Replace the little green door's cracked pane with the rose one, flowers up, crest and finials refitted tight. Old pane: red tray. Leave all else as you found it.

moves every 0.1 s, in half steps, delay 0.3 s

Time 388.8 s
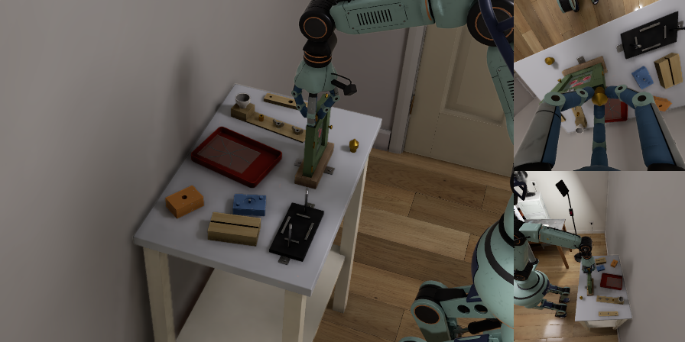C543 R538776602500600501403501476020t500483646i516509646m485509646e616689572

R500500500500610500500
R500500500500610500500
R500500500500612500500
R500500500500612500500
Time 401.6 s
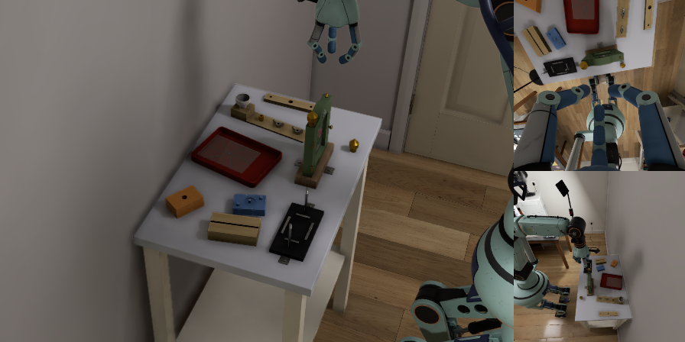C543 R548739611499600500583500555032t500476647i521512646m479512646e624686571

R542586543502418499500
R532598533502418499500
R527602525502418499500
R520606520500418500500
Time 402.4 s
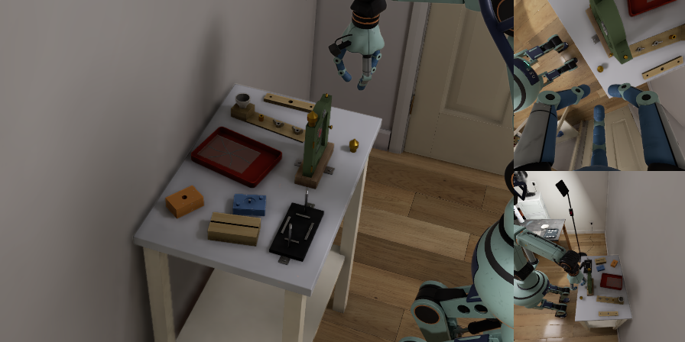C543 R566771628501600499476501597032t500476647i521512646m479512646e628685572

R505608506500418500500
R504596505502422499500
R503584503500430500500
R502562499500448500500
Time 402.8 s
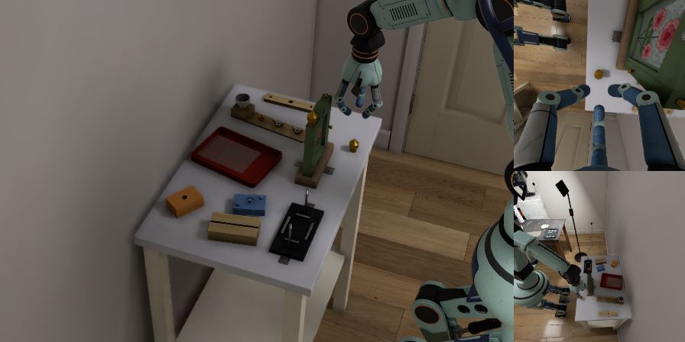C543 R568795630501600500424501565032t500476647i521512646m479512646e623688577

R500538500501468502500
R500516500501484502500
hold
hold
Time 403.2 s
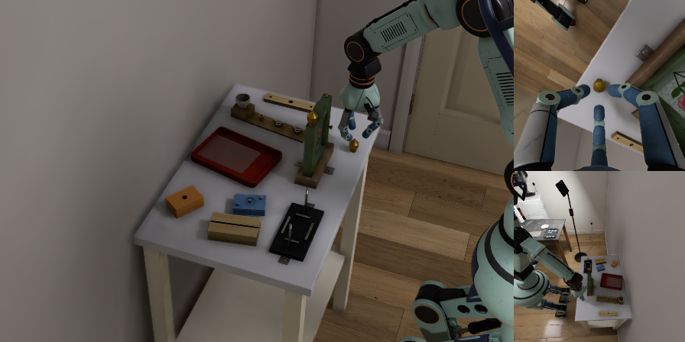C543 R568811630501600500403501524032t500476647i521512646m479512646e616693584

R500504500
R502512499
R502522499
R500530500
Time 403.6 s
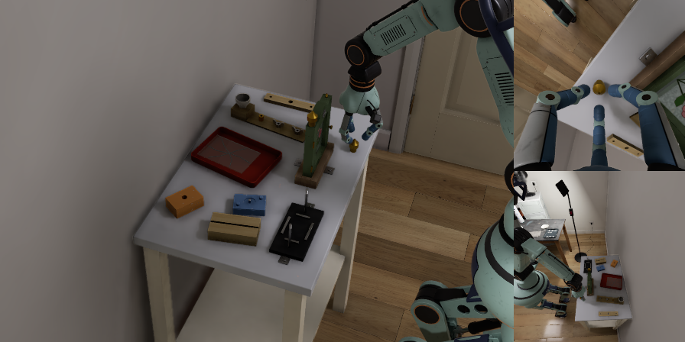C543 R568813630501600500402500520032t500476647i521512646m479512646e615693584

R500528500
R500520500
R500510500
hold
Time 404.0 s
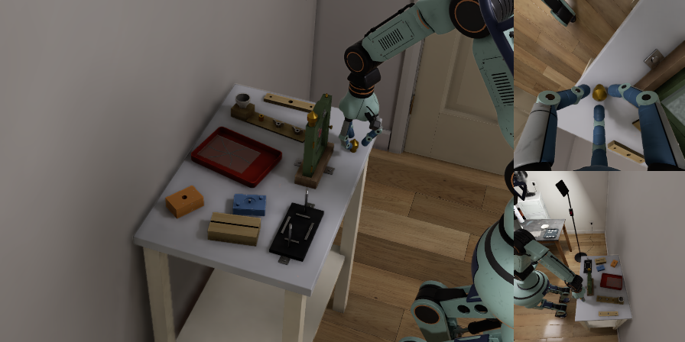C543 R569818630501600500402501520032t500476647i521512646m479512646e613695586

hold
Rt500505500i496498500m504498500
hold
Rt500505500m504498500
Rt500505500i496498500m504498500
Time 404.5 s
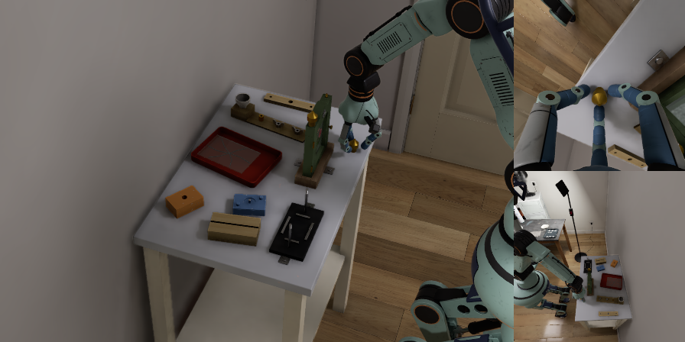C543 R568820630501600500402501520032t500476647i521512646m479512646e612696587

Rt500505500m504498500
Rt500501500i499499500m500501500
Rt500503498i496497498m505497498
Rt500507496i491495495m509494495
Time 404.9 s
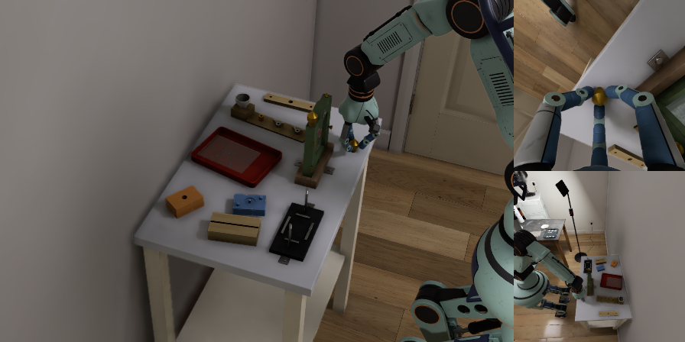C543 R569820630501600500402500520021t500482647i516509647m483510647e612696587

Rt500508496i489494494m511493494
Rt500506497i492496496m508495496
hold
hold
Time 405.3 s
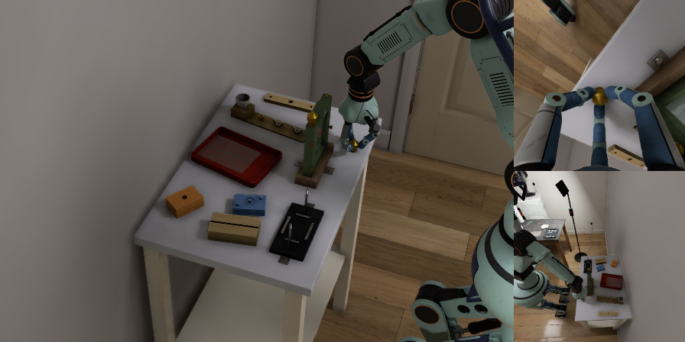C543 R569820630501600500402501520019t500483646i516509646m484509646e612696587

R500488500
R500474500
R500456500500494500500t500507497i491495496m509495496
R498442501500484500500
R497434500500462500500m509495495
